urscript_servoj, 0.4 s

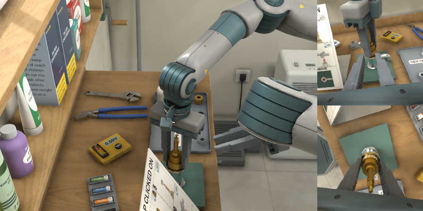R joints 107 1 -112 68 -66 77 168, 676 61 950, 1 0 -100, 96 -29 1, 42. L joints 113 6 -118 137 46 -108 142, 566 45 1010, 90 14 -42, 16 -99 0, 26. Torso joints 641. Base. Camera 554 853 1775, 16 -76 -62, -98 -20 -1
servoj([1.8728, 0.0127, -1.9572, 1.1875, -1.1473, 1.3463, 2.9355]) # right
rq_move(171) # right
servoj([1.9641, 0.0981, -2.0519, 2.3981, 0.8014, -1.8924, 2.4839]) # left
rq_move(203) # left
set_torso([0.641])
set_base([0.000, 0.000, 0.0000])

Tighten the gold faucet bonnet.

servoj([1.8723, 0.0125, -1.9568, 1.1857, -1.1467, 1.3477, 2.9341]) # right
rq_move(141) # right
set_base([0.000, 0.000, 0.0003])
